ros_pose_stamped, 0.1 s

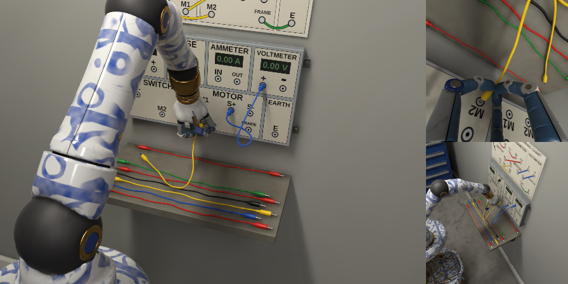R 668 20 939, 42 0 -91, -5 100 -2, 2, tips 0 -13 133, 1 2 134, -10 6 132. Base. Camera -290 -312 1456, 85 25 -47, 30 -95 5
pose: {position: {x: 0.6683, y: 0.0201, z: 0.9395}, orientation: {x: -0.026, y: 0.976, z: -0.005, w: 0.215}}
gripper: {position: 0.0020}
thumb: {thumb_x: 0.0000, thumb_y: -0.0134, thumb_z: 0.1335}
index: {index_x: 0.0011, index_y: 0.0015, index_z: 0.1337}
middle: {middle_x: -0.0103, middle_y: 0.0056, middle_z: 0.1324}
base: {forward: 0.0000, left: 0.0000, turn_left: 0.000}

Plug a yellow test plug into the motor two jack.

pose: {position: {x: 0.6687, y: 0.0192, z: 0.9431}, orientation: {x: -0.026, y: 0.971, z: -0.005, w: 0.240}}
gripper: {position: 0.0001}
thumb: {thumb_x: 0.0000, thumb_y: -0.0098, thumb_z: 0.1308}
index: {index_x: -0.0039, index_y: -0.0024, index_z: 0.1300}
middle: {middle_x: -0.0066, middle_y: 0.0045, middle_z: 0.1306}
